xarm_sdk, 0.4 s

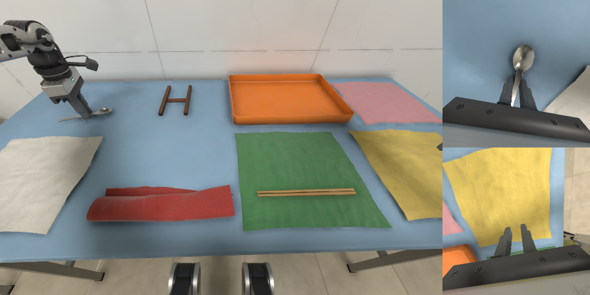R 331 -454 92, 0 0 -100, -100 -3 0, 20. L 554 426 13, 0 0 -100, -97 -26 0, 15. Base. Head 0 49. Camera 118 0 344, 66 0 -75, 0 -100 0
right.set_servo_cartesian([331.2, -453.9, 91.9, 180.0, -0.1, -88.4])
right.set_gripper_position(155)
left.set_servo_cartesian([554.2, 425.6, 13.0, -179.9, -0.1, -74.9])
left.set_gripper_position(114)
base.move(0.0, 0.0, 0.0)
head.move(0.0, 48.7)

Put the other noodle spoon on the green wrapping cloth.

left.set_servo_cartesian([554.2, 425.6, 16.9, -180.0, -0.1, -75.0])
left.set_gripper_position(65)
head.move(-0.1, 48.7)
